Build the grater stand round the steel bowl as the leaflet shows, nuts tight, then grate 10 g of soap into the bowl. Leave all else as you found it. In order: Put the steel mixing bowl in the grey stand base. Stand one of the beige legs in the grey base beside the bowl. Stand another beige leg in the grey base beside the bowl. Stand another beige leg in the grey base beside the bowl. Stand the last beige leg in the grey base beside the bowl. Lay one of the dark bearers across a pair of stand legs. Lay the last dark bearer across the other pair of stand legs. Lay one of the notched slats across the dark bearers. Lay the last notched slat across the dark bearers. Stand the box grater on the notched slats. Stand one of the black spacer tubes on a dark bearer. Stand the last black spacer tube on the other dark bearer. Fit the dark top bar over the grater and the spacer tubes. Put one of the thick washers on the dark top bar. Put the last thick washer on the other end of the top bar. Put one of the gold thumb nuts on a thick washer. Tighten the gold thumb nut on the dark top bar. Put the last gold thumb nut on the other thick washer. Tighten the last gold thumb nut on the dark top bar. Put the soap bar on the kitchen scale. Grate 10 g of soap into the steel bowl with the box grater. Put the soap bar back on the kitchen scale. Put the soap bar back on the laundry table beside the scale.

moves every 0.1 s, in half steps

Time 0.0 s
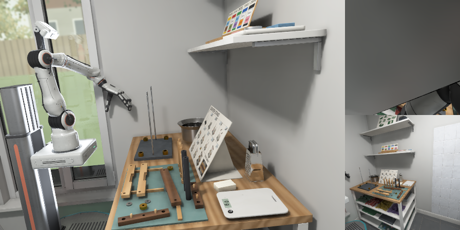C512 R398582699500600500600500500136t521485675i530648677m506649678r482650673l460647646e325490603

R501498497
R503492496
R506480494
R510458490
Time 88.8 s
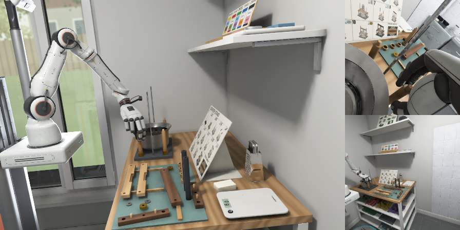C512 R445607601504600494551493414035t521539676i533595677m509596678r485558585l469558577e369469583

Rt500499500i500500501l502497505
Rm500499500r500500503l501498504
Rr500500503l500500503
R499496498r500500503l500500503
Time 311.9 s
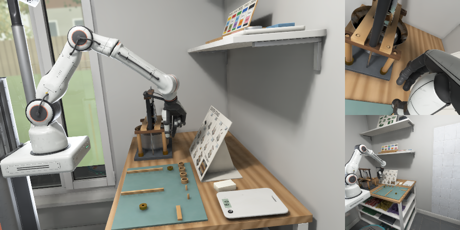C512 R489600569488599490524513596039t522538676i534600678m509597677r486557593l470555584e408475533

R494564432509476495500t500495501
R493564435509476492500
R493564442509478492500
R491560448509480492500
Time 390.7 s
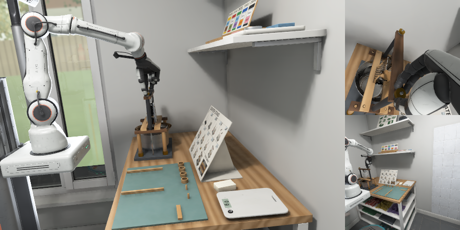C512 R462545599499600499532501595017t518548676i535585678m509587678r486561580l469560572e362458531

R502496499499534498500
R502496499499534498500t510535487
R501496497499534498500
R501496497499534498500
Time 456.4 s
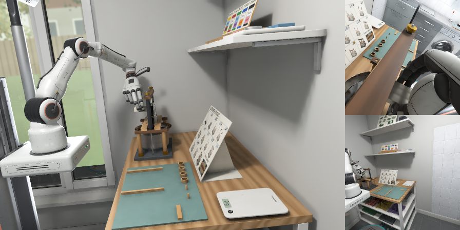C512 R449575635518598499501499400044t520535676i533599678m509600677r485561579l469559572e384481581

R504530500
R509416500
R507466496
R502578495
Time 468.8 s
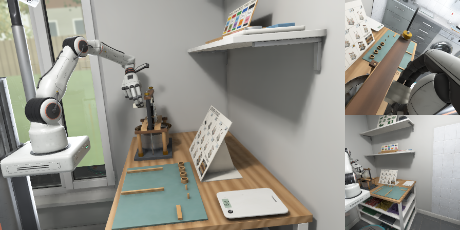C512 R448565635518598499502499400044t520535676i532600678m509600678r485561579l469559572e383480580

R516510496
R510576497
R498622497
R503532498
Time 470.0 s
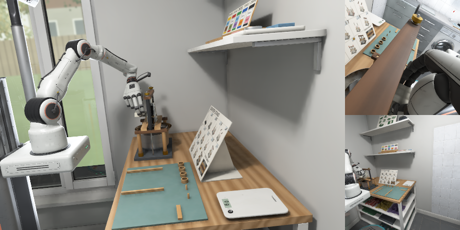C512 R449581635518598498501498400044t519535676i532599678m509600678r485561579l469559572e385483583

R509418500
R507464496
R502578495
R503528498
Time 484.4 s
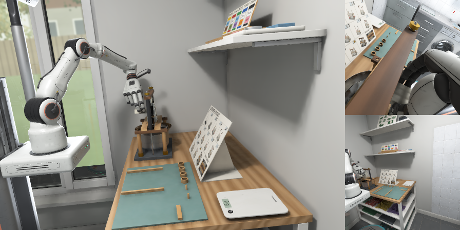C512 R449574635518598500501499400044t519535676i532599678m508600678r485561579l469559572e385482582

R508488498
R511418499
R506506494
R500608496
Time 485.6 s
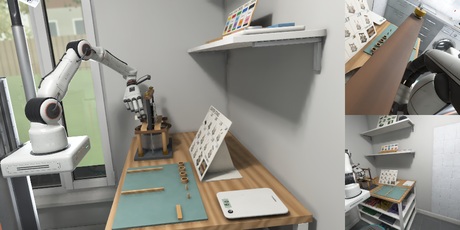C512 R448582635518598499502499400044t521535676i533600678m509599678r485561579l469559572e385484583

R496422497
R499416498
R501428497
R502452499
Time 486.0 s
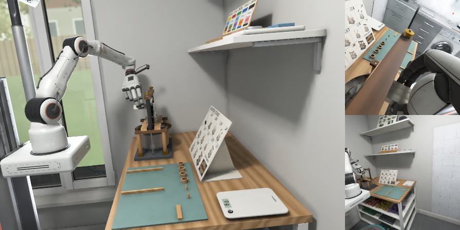C512 R449567635518598499502499400044t521535676i533600678m509599678r485561579l469559572e383480580

hold
R499496498
hold
hold
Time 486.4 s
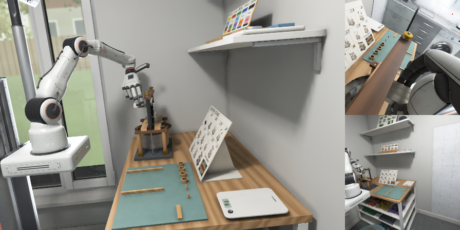C512 R449565635518598499502499400044t521535676i533600678m509599678r485561579l469559572e383480580

R505500497
R515502498
R511556499
R501626497
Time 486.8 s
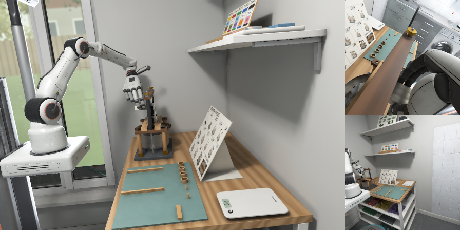C512 R450573635518598499502499400044t519535676i532599678m509600678r485561579l469559572e384481581

R503570496
R510430497
R510434497
R502562495
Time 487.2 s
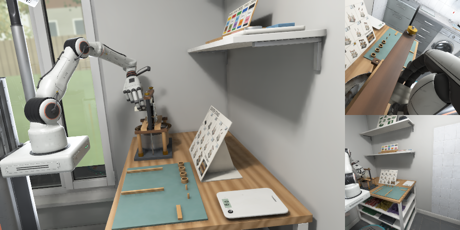C512 R450573635518598499501499400044t519535676i532599678m509600678r485561579l469559572e384481581

R503560498
R511434499
R510436497
R502560495
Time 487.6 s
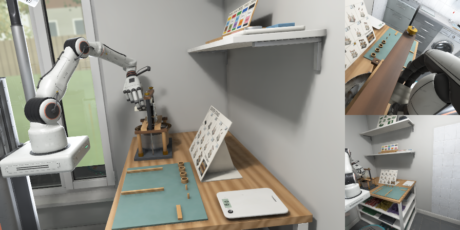C512 R450573635518598500501499400044t519535676i532599678m509600678r485561579l469559572e384481581

R503560498
R511432499
R510436497
R502562495
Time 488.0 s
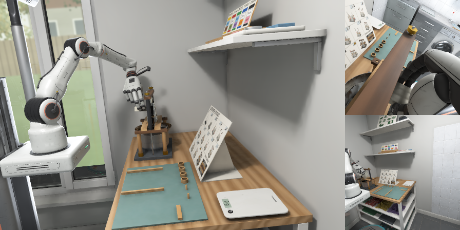C512 R450573635518598500501499400044t519535676i532599678m509600678r485561579l469559572e384481581

R503558498
R511432499
R510436497
R502560495
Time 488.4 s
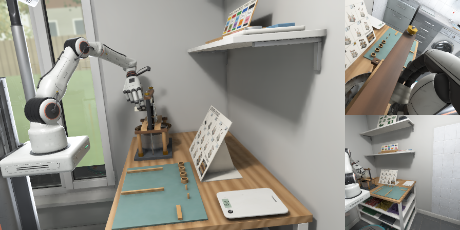C512 R450573635518598500501499400044t519535676i532599678m509600678r485561579l469559572e384481581

R503558498
R511434499
R510436497
R502560495
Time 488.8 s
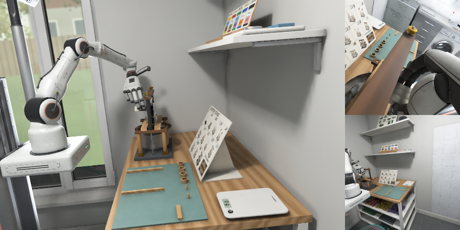C512 R450573635518598500501499400044t519535676i532599678m509600678r485561579l469559572e384481581

R503560498
R511436499
R510434497
R502564495
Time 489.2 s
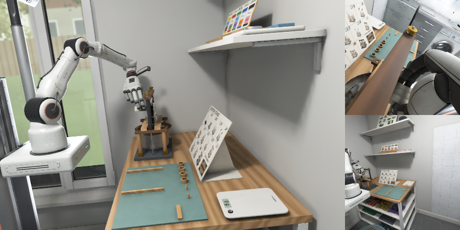C512 R450573635518598500501499400044t519535676i532599678m509600678r485561579l469559572e384481581

R503560498
R511434499
R510434497
R502562495
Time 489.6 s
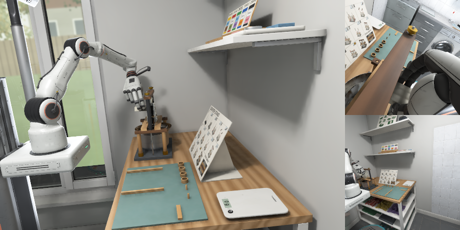C512 R450570635518598500501499400044t519535676i532599678m509600678r485561579l469559572e384481581

R503558498
R511430499
R510436497
R502562495
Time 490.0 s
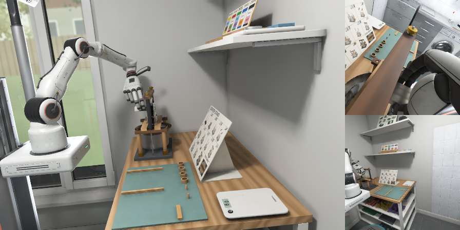C512 R450573635518598500501499400044t519535676i532599678m509600678r485561579l469559572e384481581

R503560498
R511432499
R510434497
R502562495
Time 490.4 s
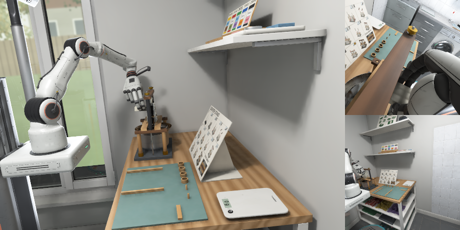C512 R450573635518598500501499400044t519535676i532599678m509600678r485561579l469559572e384481581

R503560498
R511432499
R510434497
R502562495
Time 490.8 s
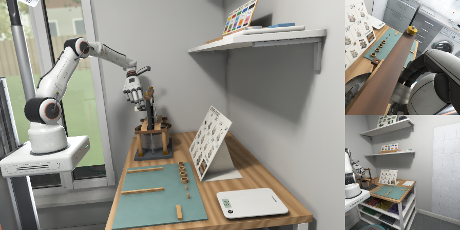C512 R450570635518598500501499400044t519535676i532599678m508600678r485561579l469559572e384481581

R503560498
R511436499
R510436497
R502562495
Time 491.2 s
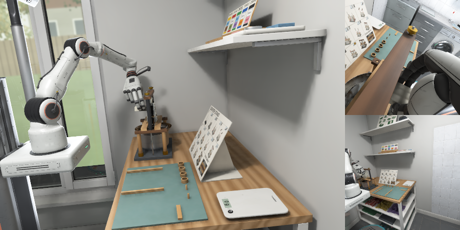C512 R450573635518598500501499400044t519535676i532599678m509600678r485561579l469559572e384481581

R503560496
R511432499
R508434498
R502562495
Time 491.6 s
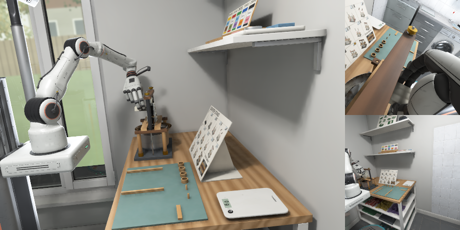C512 R450573635518598500502499400044t519535676i533599678m509600678r485561579l469559572e384481581

R503560498
R511432499
R508434498
R502564495
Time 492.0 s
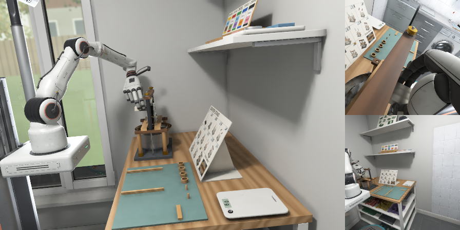C512 R450573635518598500502499400044t519535676i533599678m509600678r485561579l469559572e384481581

R503562498
R511434499
R510436497
R502564495
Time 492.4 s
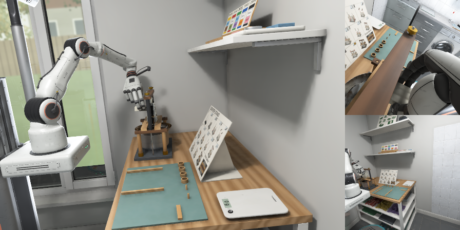C512 R450570635518598500502499400044t519535676i532599678m509600678r485561579l469559572e384481581

R503560496
R509432500
R508434498
R502562495
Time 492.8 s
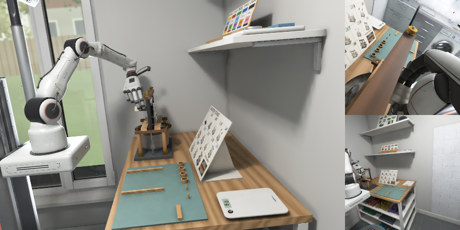C512 R450573635518598500502499400044t519535676i533599678m509600678r485561579l469559572e384481581

R500616496
R502562499
hold
hold
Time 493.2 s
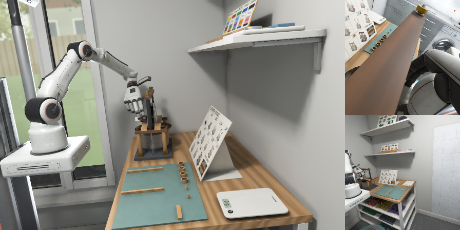C512 R449585635518598499501498400044t519535676i532599678m508600678r485561579l469559572e386485584

R505498497
hold
R504496495
R500486496
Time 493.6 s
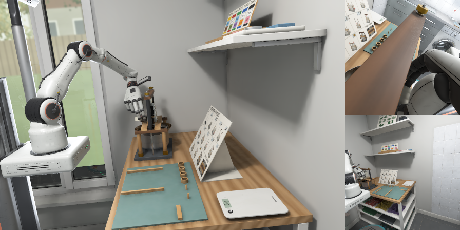C512 R449585635518598499502499400044t519535676i532599678m509600678r485561579l469559572e386485584

R494472497
R492444498
R495420498
R499414498
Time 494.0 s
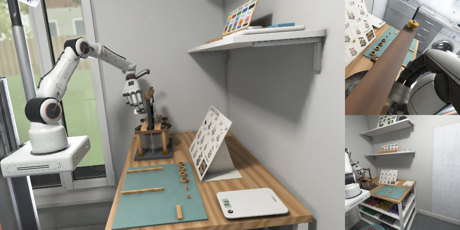C512 R448572635518598499502499400044t521535676i533600678m509599678r485561579l469559572e384481581

R501430497
R502458499
R501484497
hold
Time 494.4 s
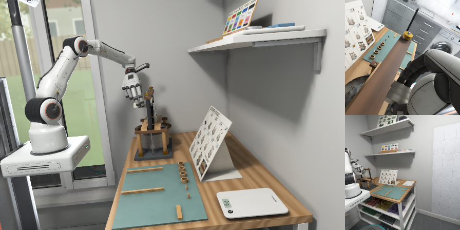C512 R449565635518598499502499400044t521535676i533600678m509599678r485561579l469559572e383480579

hold
R509500500
R516512500
R508578498
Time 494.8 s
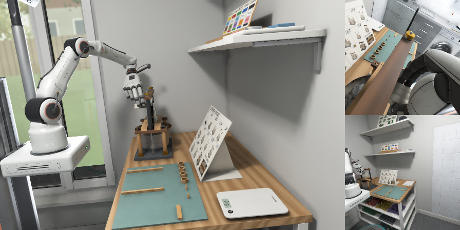C512 R450567635518598499502499400044t519535676i532599678m509600678r485561579l469559572e384481580

R500622496
R505530497
R510414497
R507468496
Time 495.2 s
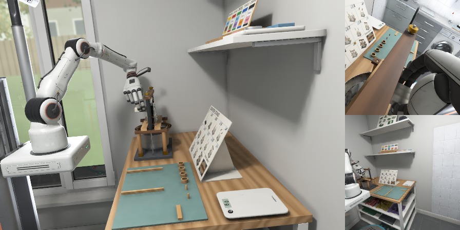C512 R450569635518598500502499400044t519535676i532599678m508600678r485561579l469559572e384482581

R502580495
R506528499
R511414499
R507466496
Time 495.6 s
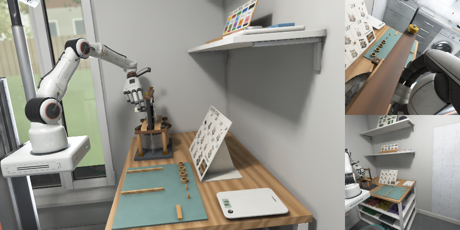C512 R450569635518598500501499400044t519535676i532599678m508600678r485561579l469559572e384482581

R502578495
R506530499
R511416499
R507468496
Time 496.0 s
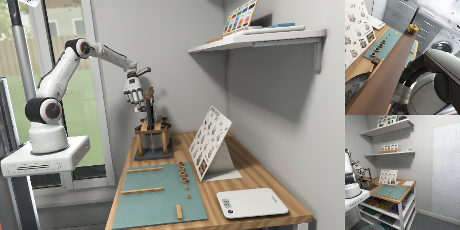C512 R450569635518598500501499400044t519535676i532599678m508600678r485561579l469559572e385482581

R502578495
R505530497
R511416499
R507466496
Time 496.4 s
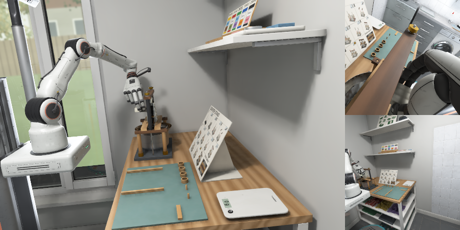C512 R450569635518598500501499400044t519535676i532599678m508600678r485561579l469559572e384482581

R502578495
R506530499
R512414500
R507466496
